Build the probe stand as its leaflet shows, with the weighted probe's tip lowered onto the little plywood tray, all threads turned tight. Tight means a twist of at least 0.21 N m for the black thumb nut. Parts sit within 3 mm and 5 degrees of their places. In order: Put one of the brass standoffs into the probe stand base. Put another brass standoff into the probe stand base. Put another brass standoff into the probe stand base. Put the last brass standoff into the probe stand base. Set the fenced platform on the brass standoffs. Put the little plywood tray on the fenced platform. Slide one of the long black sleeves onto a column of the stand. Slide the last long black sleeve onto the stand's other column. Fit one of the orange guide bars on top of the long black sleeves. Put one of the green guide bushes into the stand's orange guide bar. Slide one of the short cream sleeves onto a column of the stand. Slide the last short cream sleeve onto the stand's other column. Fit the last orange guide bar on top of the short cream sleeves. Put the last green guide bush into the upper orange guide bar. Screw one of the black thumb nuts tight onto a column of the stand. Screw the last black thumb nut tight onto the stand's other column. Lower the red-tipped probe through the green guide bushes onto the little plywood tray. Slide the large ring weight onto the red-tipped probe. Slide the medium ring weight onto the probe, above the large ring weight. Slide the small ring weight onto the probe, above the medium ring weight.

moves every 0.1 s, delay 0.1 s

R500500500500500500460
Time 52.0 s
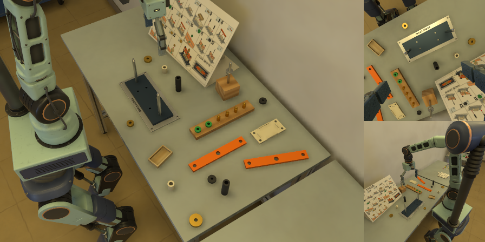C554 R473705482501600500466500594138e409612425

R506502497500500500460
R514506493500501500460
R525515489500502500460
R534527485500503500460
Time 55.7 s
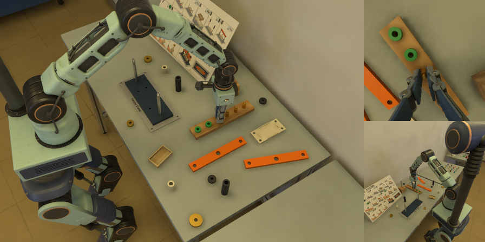C554 R530778456500600500481500598013e466650442

R496481502
R486480508
R475485515
R462488523
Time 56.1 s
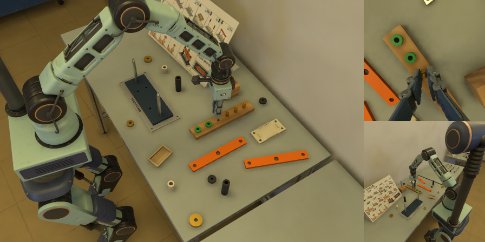C554 R524770460501600500481500598013e460643442

R454489527
R450491529
R450493529
R449495530
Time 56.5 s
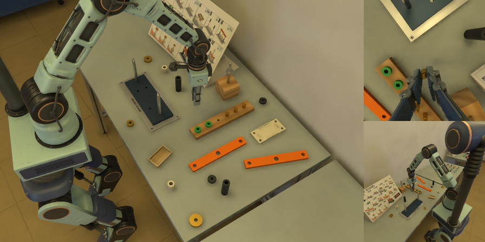C554 R502766472501600500481500598013e447633447

R449497530
R449499529
R450501529
R449503530
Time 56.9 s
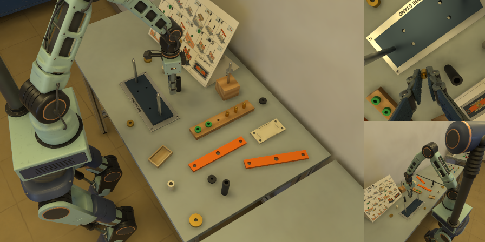C554 R480766485501600500481500598013e434628453

R450504529
R455506526
R463508521
R478513513
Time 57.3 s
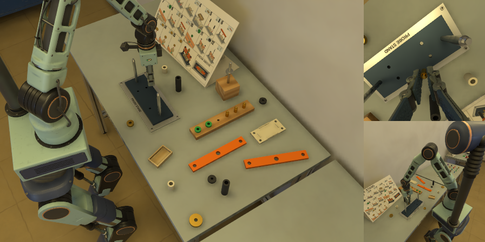C554 R460768496501600500481500598013e425628458

R489515506
R497510502
hold
R500500500
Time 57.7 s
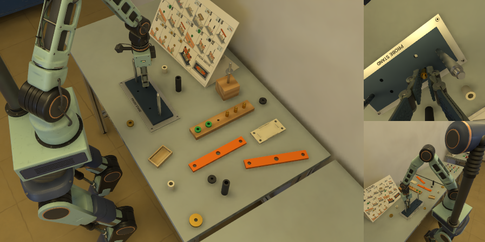C554 R458773498500600500481500598013e426630461

hold
hold
R501502500
R501505501
R502506502
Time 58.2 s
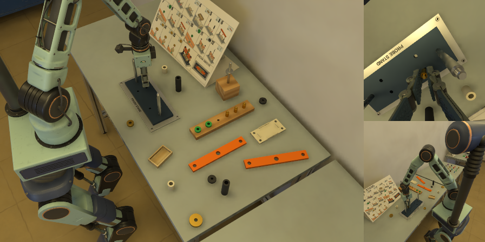C554 R458774498500600500481500598013e427630462

R502505502
R501505501
R500505500
R500505500
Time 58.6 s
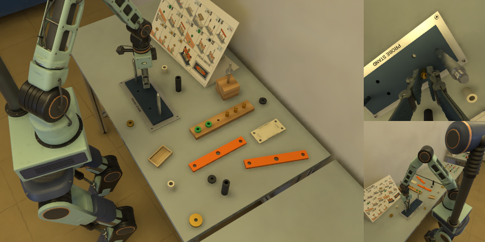C554 R458776499500600500481500598013e428632464

R500505500
R500506500
R500505500
R500500500
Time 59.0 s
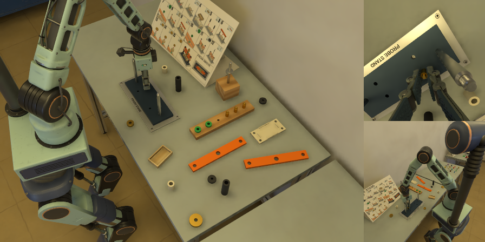C554 R458778499500600500481500598013e429633465

hold
hold
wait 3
R500500500500500500510
R500500500500500500509
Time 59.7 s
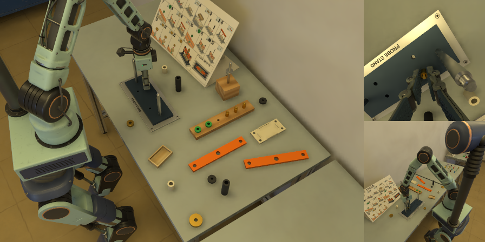C554 R458778499500600500481500598013e429633464

hold
hold
hold
R500493500
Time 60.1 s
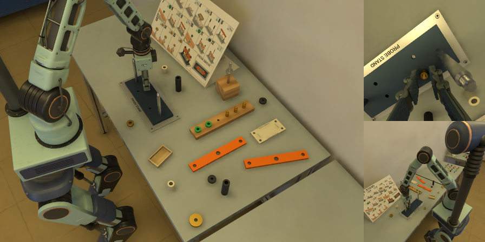C554 R458778499500600500481500598022e429633464

R501482500500500500506
R507473497
R516469493500499500500
R530472486500497500500
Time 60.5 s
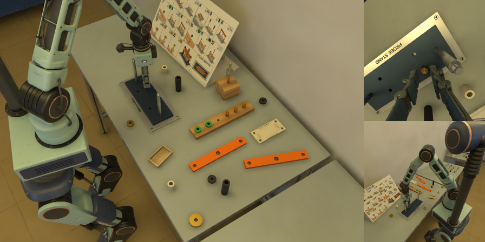C554 R460769498500600500481500598028e426628458

R545480479499495500500
R553487475499493501500
R556489474500492500500
R556492473500491500500
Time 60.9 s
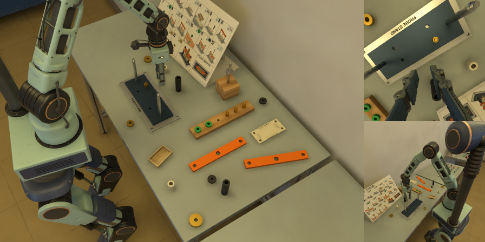C554 R480761489500600500473500596028e435627451

R558496473500490500500
R558499473500490500500
R557500473500491499500
R557501473500492499500
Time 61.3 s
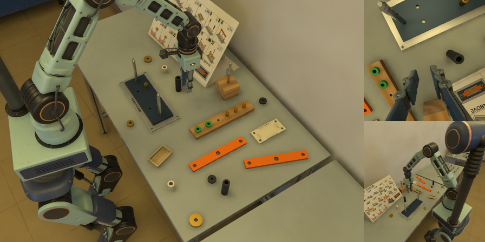C554 R506759477499600500459500591028e449634445

R556503474500493499500
R554505475500494499500
R550508476500496499500
R537513483500498499500
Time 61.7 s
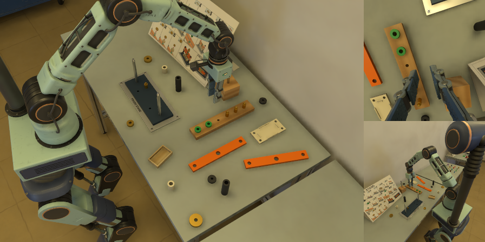C554 R530760466499600500450500586028e463645441

R522518490
R509516497
hold
R500501500
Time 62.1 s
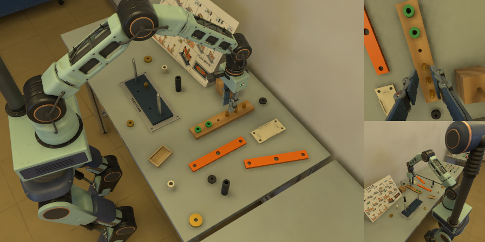C554 R539767462499600500449500586028e468651440

hold
hold
R500507500
R500517500
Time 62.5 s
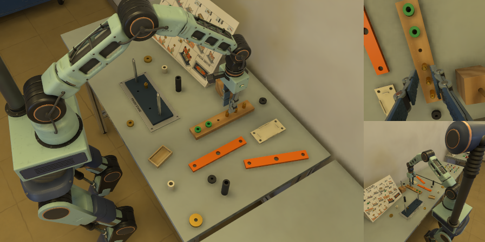C554 R539767462500600500449500586028e468651440

R500524500
R500524501
R500517500
R499508500
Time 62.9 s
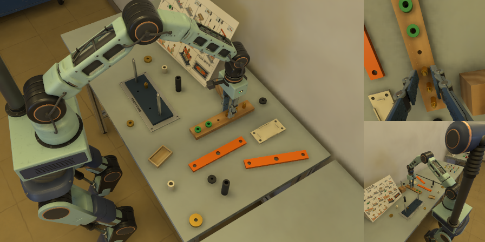C554 R538776462500600500449500586028e471656441

hold
R500499500501500500479
hold
R500500500500500500500
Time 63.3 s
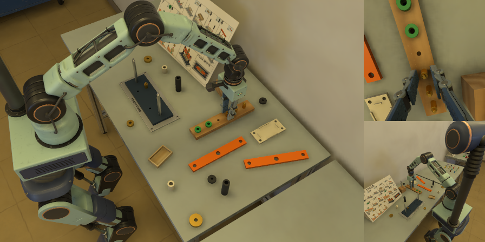C554 R538777462500600500449500586027e471656441

hold
hold
hold
hold
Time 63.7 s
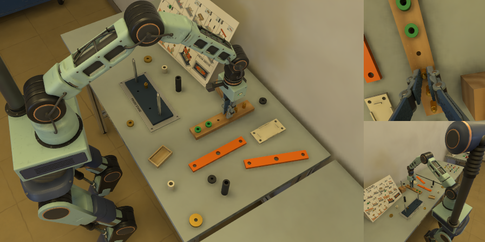C554 R538777462500600500449500586012e471656441

hold
R499489500
R495480502
R481479507500498500500
R465485513500497500500
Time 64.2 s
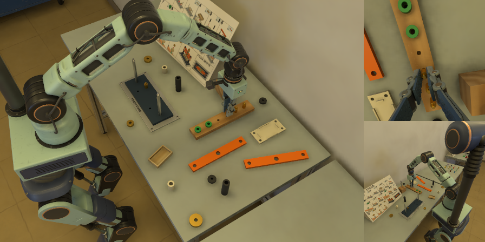C554 R537772462500600500449500586012e467650441

R452488518500495500500
R443489522499493500500
R440491522499492501500
R439493523500492501500
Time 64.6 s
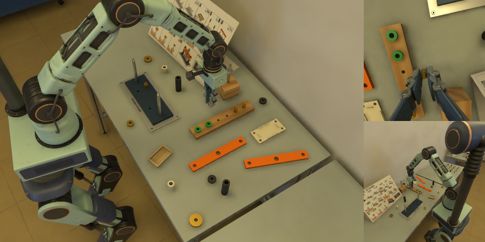C554 R515767470501600500441501581012e453637444

R439496523500491501500
R440498522500491501500
R440500522500491501500
R440501522499492501500
